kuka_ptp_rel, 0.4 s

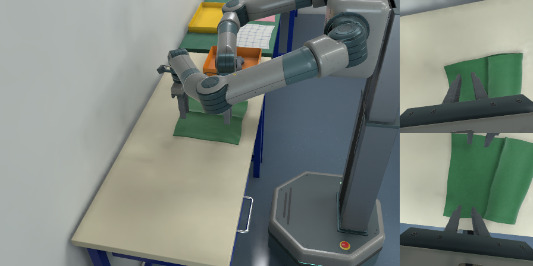R joints 76 -2 -97 95 -104 85 -80, 471 141 916, 0 -1 -100, -3 -100 1, 30. L joints 75 27 -88 87 77 -84 58, 655 133 917, 0 -1 -100, -3 -100 1, 30. Torso joints 805. Base. Camera 225 1429 1949, 21 -74 -64, -97 -22 -6

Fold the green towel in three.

R: PTP_REL {A1 -0.16, A2 -5.58, A3 0.30, A4 -7.05, A5 0.64, A6 -0.15, A7 -1.53}
L: PTP_REL {A1 0.44, A2 4.38, A3 -0.51, A4 0.95, A5 0.86, A6 0.89, A7 -3.30}
